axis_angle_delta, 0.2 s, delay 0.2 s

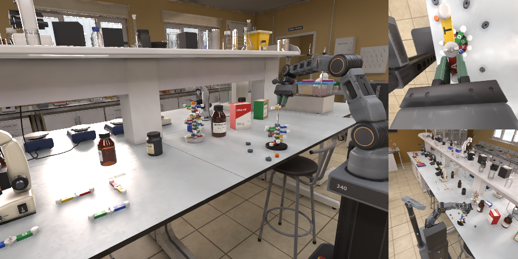R -39 -460 1158, 42 3 -91, 7 -100 0, 17. Base. Camera 1141 218 1369, -60 -76 -26, -78 63 -5

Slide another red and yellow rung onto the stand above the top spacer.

position: 0.0 0.0 -7.0; gripper: 0.0
base: 0.0 0.0 0.0
